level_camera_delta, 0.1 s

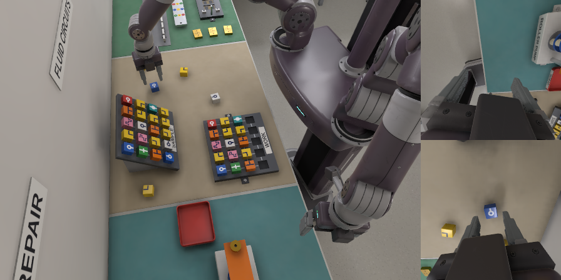R -236 808 801, -1 100 0, -95 0 -33, 50. L 255 701 195, 0 100 1, -100 0 9, 94. Base. Camera 868, -2 84 54, 100 2 0

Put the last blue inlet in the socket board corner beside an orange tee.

R500525499499500500495 L500500500500500500500 B500500500
